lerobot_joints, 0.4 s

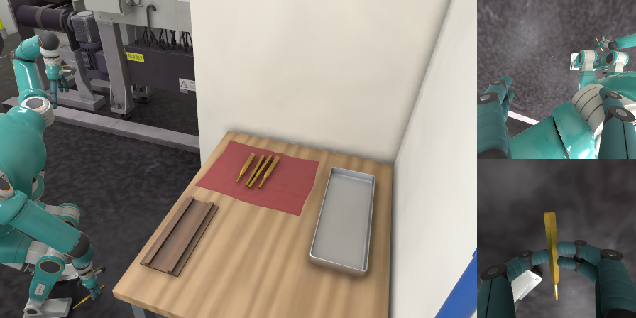R joints 79 15 -130 64 -144 37 -8, 233 -98 94, -1 -3 -100, 65 -76 2, 9, tips 0 -18 130, 12 8 131, -12 8 131. L joints 120 141 -26 137 -24 115 -41, 197 328 885, -11 -1 -99, 0 -100 1, 126, tips 0 75 145, 12 -74 147, -12 -74 147. Torso joints 169. Base. Camera 746 -1112 1583, 12 79 -60, 99 -14 1
{"right_j1.pos": 78.6, "right_j2.pos": 14.6, "right_j3.pos": -130.3, "right_j4.pos": 64.0, "right_j5.pos": -144.0, "right_j6.pos": 36.5, "right_j7.pos": -8.1, "right_grip.pos": 7, "right_thumb_x.pos": 0.0, "right_thumb_y.pos": -17.8, "right_thumb_z.pos": 130.1, "right_index_x.pos": 11.5, "right_index_y.pos": 7.8, "right_index_z.pos": 130.8, "right_middle_x.pos": -11.5, "right_middle_y.pos": 7.8, "right_middle_z.pos": 130.7, "left_j1.pos": 120.5, "left_j2.pos": 140.6, "left_j3.pos": -26.1, "left_j4.pos": 136.9, "left_j5.pos": -23.6, "left_j6.pos": 114.9, "left_j7.pos": -41.3, "left_grip.pos": 100, "left_thumb_x.pos": 0.0, "left_thumb_y.pos": 75.1, "left_thumb_z.pos": 145.5, "left_index_x.pos": 11.5, "left_index_y.pos": -74.0, "left_index_z.pos": 146.6, "left_middle_x.pos": -11.5, "left_middle_y.pos": -74.0, "left_middle_z.pos": 146.6, "t1.pos": 169.1, "forward.pos": 0.0, "left.pos": 0.0, "turn_left.pos": 0.0}

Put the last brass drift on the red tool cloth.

{"right_j1.pos": 77.6, "right_j2.pos": 16.1, "right_j3.pos": -127.3, "right_j4.pos": 65.0, "right_j5.pos": -145.0, "right_j6.pos": 38.0, "right_j7.pos": -10.4, "right_grip.pos": 0, "right_thumb_x.pos": 0.0, "right_thumb_y.pos": -8.4, "right_thumb_z.pos": 125.3, "right_index_x.pos": 11.5, "right_index_y.pos": 0.0, "right_index_z.pos": 126.6, "right_middle_x.pos": -11.5, "right_middle_y.pos": 0.0, "right_middle_z.pos": 126.5, "left_j1.pos": 120.5, "left_j2.pos": 140.6, "left_j3.pos": -26.1, "left_j4.pos": 137.0, "left_j5.pos": -23.7, "left_j6.pos": 114.9, "left_j7.pos": -41.3, "left_grip.pos": 100, "left_thumb_x.pos": 0.0, "left_thumb_y.pos": 75.1, "left_thumb_z.pos": 145.4, "left_index_x.pos": 11.5, "left_index_y.pos": -74.0, "left_index_z.pos": 146.6, "left_middle_x.pos": -11.5, "left_middle_y.pos": -74.0, "left_middle_z.pos": 146.6, "t1.pos": 169.4, "forward.pos": 0.0, "left.pos": 0.0, "turn_left.pos": 0.0}
